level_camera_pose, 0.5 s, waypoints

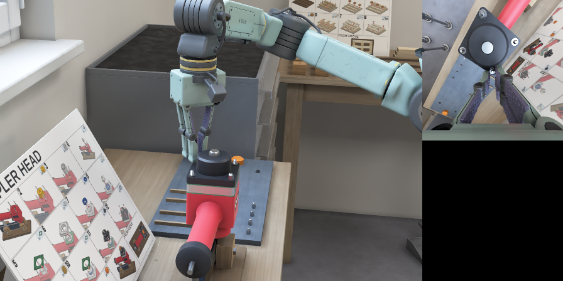R -16 429 1120, 0 100 -1, -89 -1 -46, 10. Base. Camera 628, 1 34 94, 100 -3 0
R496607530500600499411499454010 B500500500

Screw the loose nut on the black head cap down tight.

R497607530500600500400500503014
